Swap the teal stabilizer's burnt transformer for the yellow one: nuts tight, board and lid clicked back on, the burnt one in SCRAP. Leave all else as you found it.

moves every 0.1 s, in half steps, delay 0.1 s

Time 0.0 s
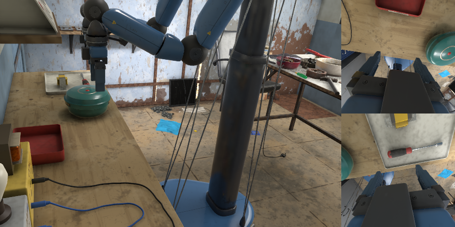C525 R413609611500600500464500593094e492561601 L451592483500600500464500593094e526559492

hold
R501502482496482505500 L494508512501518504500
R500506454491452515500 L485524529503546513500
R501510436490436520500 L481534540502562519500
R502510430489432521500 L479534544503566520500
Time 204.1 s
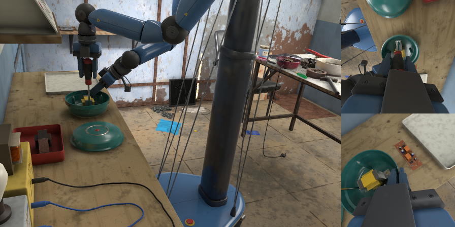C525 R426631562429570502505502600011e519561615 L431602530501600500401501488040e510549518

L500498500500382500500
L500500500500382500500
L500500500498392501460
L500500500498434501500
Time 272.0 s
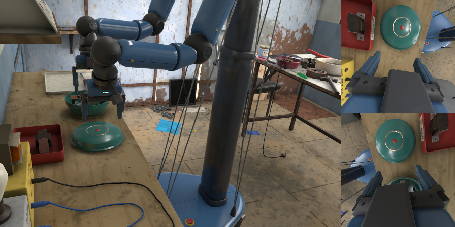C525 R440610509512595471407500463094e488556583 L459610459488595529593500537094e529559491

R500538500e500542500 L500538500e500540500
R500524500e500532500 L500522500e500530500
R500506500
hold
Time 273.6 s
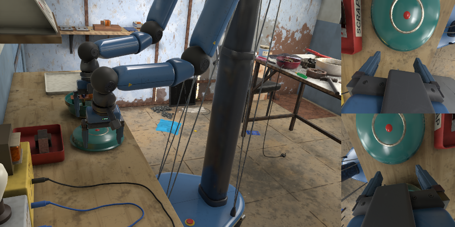C525 R439632509508598480407500463094e487563580 L459632459492598520593500537094e529568493

hold
hold
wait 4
R500532497519500508500 L501530502481500492500
R504558495535500513500 L500556503463502485500
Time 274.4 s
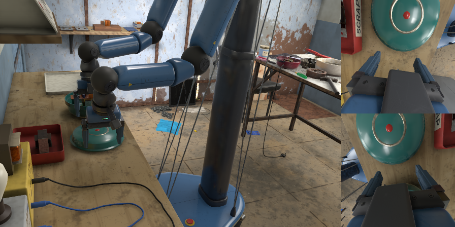C525 R439632509508598480407500463094e487563580 L459632459492598520593500537094e529568493

R505548491529498511500 L499550508471502489500
R504528489515498506500 L496532511486500495500
R505514491 L496514511
R505504491 L496502511
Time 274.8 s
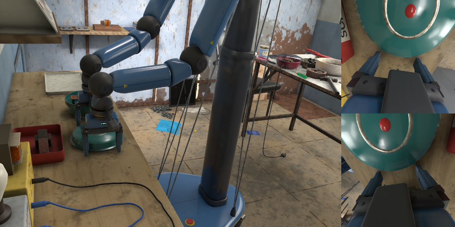C525 R440642507500600500407500463094e484556568 L459642460500600501593500537094e528568497

R505500491 L499498511
R504498492 L499500511
L498500507500500500500
hold
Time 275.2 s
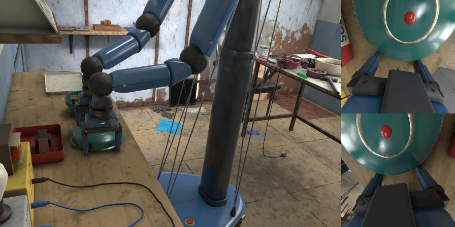C525 R441643505500600501407500463094e484554566 L458642462500600500593500537094e528568498

hold
R504486495496500498500 L498486504504500502500
R502468493493500498500 L498470504508500504500
R502448493486500495500 L496450505512500506500
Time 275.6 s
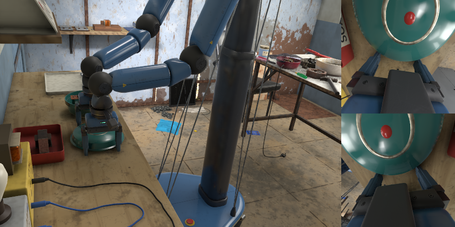C525 R441642505500600500407500463094e484555567 L458641462500600500593500537094e528568498

R503434498482500493500 L497436510518500507500
R497428510482500493500 L494430522518500507500
R491432525486500495500 L487434535514500505500
R483446541 L479448552
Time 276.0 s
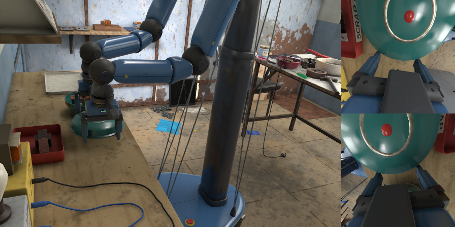C525 R441629507504599491407500463094e487561575 L458629464496599509593500537094e530569497

R478462553496500498500 L473462564
R475478565 L470478576503500500500
R474490571 L470490582
R472496572 L468496583
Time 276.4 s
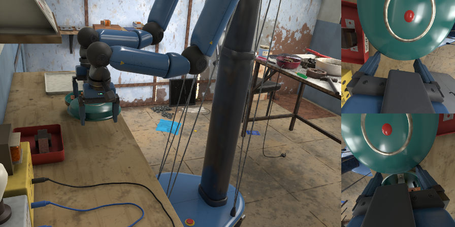C525 R436621519505599488407500463094e489565583 L453620476495599511593500537094e529569500

R472496572 L467496581
R472496572 L468496583
R472496572 L468496583
R472496572 L468496583
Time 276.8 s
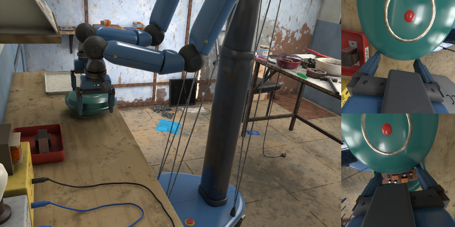C525 R429620536505599488407500463094e489567591 L446620493496599511593500537094e526568505

R472496572 L467496581
R474498568 L469498577
R478500563 L472498572
R480502553 L475500562
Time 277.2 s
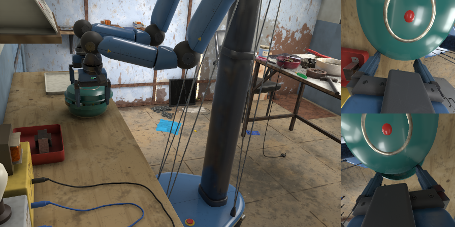C525 R422620552505599488407500463094e490569597 L440620509496599511593500537094e522567509

R483504541 L479502552
R492502522 L487500533
R499500506 L494498515
hold
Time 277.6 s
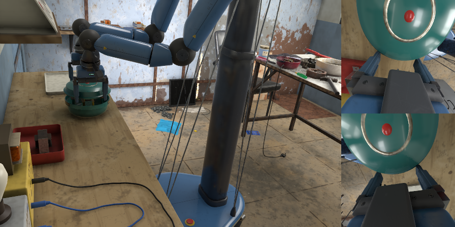C525 R419621562505599488407500463094e489569600 L436620519496599512593500537094e518566512

hold
hold
hold
hold
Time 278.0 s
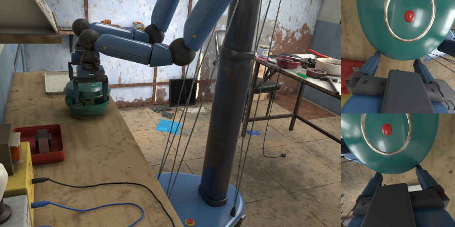C525 R419621562505599488407500463094e489569600 L436620519496599512593500537094e518566512

hold
hold
R504512495 L498512504
R504526495 L498526504
R504528495 L498526504
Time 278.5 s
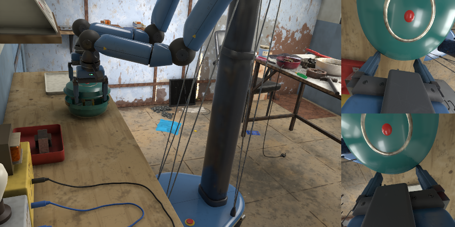C525 R419622562505599488407500463094e489569600 L436622519496599512593500537094e518566512

R502522496 L496520505
R502514496 L496514505
R504510495 L498510504
R504508495 L498508504
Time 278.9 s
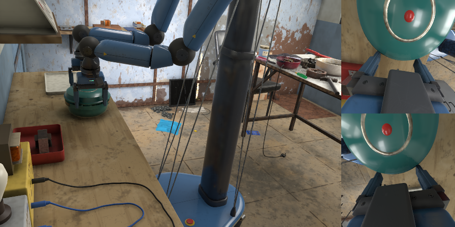C525 R419627562505599488407500463094e489569600 L436627519496599512593500537094e518566512

R504508495 L499506506
L499504506
R502502496
hold
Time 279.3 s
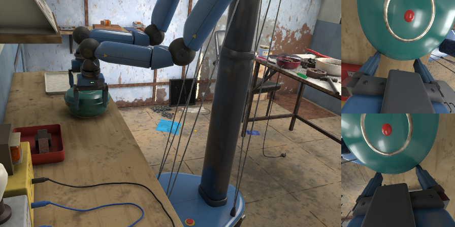C525 R419628562505599488407500463094e489569600 L436628519495599512593500537094e518566512

hold
R499500506 L502500493
R494498515 L506500485
R495498514 L506498488
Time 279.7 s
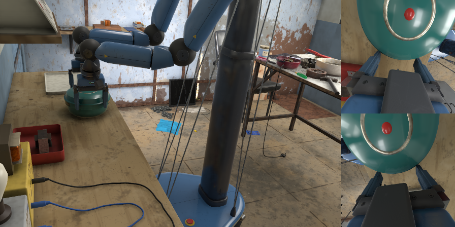C525 R418629563505599488407500463094e489569601 L436628518495599512593500537094e519566512

R499498506
hold
hold
R502458499507500502500 L507466482503500500500
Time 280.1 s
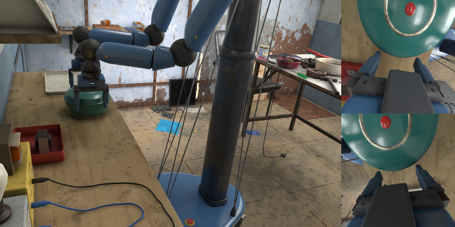C525 R418628564505599487407500463094e489569601 L437628517495599513593500537094e519566511

R501422494514506505460 L516434468505500504500
R507438479511534501460 L528434458508500504500
R514468466507564499460 L542446453507500502500
R517486459506580498500 L551458448507500502500
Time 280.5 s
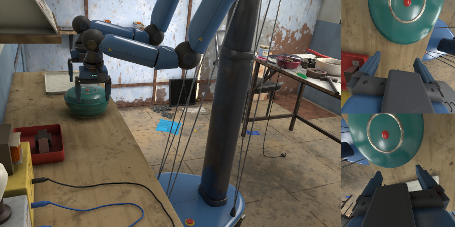C525 R419617561502600494402501480089e489569599 L441616510493598517593500537094e523568509

R519496455503586498460 L556466444507500502500
R517498454503590498463 L557468443508500501500
R517498454503590498500 L554470448508500501500
R520498454503590498500 L534482469
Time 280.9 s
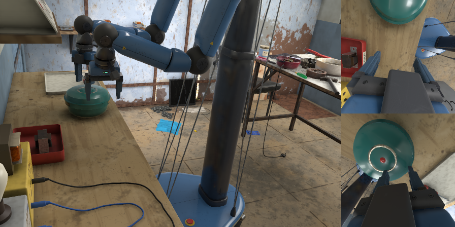C525 R423615551500600497411501545054e490568596 L453608497491597523593500537094e532570506

R520500454503586498500 L513496490
R515502461503576498500 L500500500500500500500
R512506470503564498500 L498500501
R508514484502536499500
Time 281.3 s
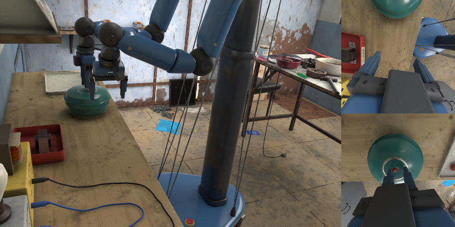C525 R426616542500600500453500588030e489567591 L456607495490597524593500537094e535571505

R504518495500512500500
R502512499
hold
hold
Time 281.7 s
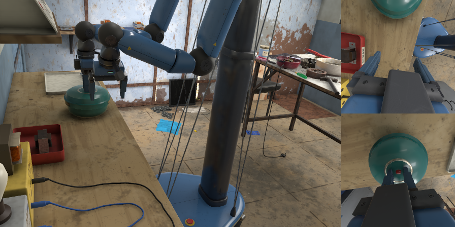C525 R427619540500600500463500593030e489567590 L456607495490597524593500537094e535571505

hold
R498504501
R500508500
R500510500
R500514500
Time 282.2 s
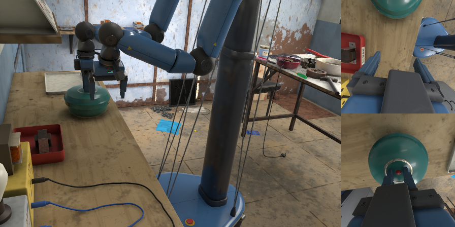C525 R427619540500600500463500593030e489567590 L456607495490597524593500537094e535571505

R501518502
R501522502
R501526502
R501528502
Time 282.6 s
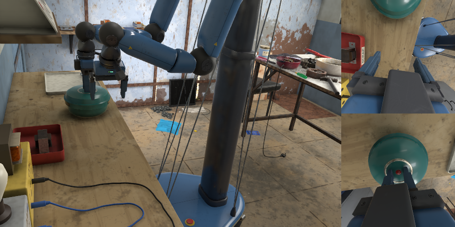C525 R427619540500600500463500593030e489567590 L457607495490597524593500537094e535571505

hold
hold
R501494502502500499540
R499464508500500500540
R492450529496500505540
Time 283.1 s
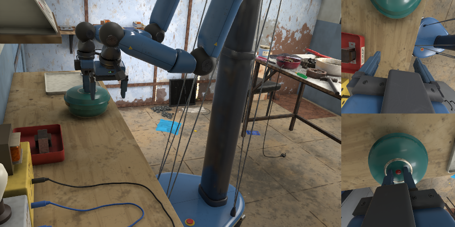C525 R427619541500600501463499593030e489567590 L456607495490597524593500537094e535571505

R491460557496500508540
R491474580496500511540
R488484593494500512540
R483490596495500514536
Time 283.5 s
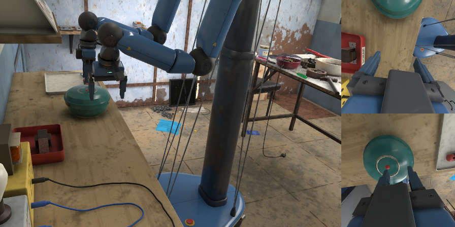C525 R425611552495600498463500593059e493570596 L456607495490597524593500537094e535571505

R482494595497500512500
R482494595495500514500
R482490595495500514500
R485490595495500514500
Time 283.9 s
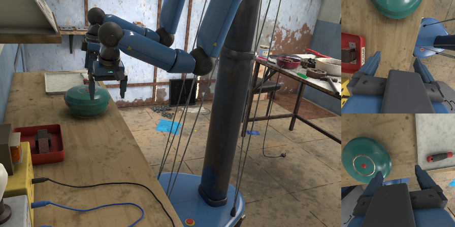C525 R421609573485599493463501593094e502573606 L456607495490597524593500537094e535571505

R486490589497500512500
R492494555499500508500
hold
hold
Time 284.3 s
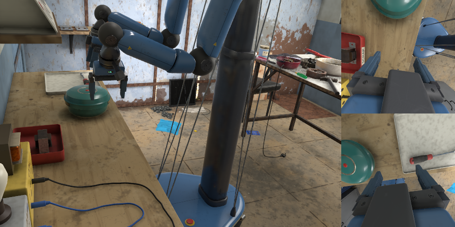C525 R419607591476597490463500593094e508573610 L456607495490597524593500537094e535571505

R499500498
R500500500
hold
hold
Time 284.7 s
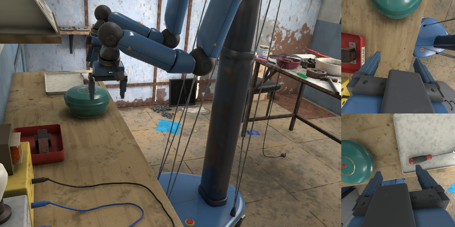C525 R418607591476597491463500593094e508573610 L456607495490597524593500537094e535571505

hold
hold
hold
hold
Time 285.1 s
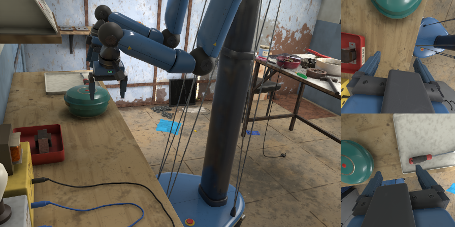C525 R419607591476597491463500593094e508573610 L456607495490597524593500537094e535571505

hold
hold
hold
hold
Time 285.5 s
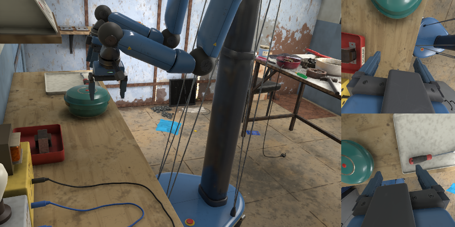C525 R419607591476597491463500593094e508573610 L456607495490597524593500537094e535571505

hold
hold
hold
hold
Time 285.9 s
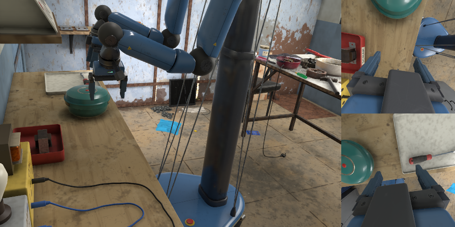C525 R419607591476597491463500593094e508573610 L456607495490597524593500537094e535571505

done
